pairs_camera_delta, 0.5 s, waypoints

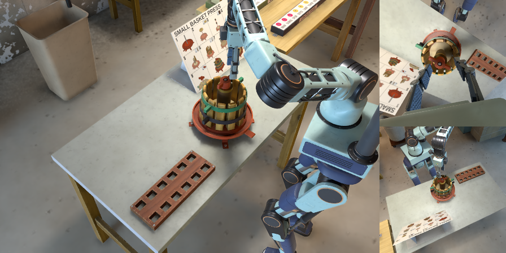R 151 -213 1310, 1 65 76, 6 76 -65, 66. Base. Camera 1176, -1 -65 -76

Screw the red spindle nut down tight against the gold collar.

position x=+20 y=-4 z=-31 rotation rx=-0.3 ry=+0.2 rz=-0.5
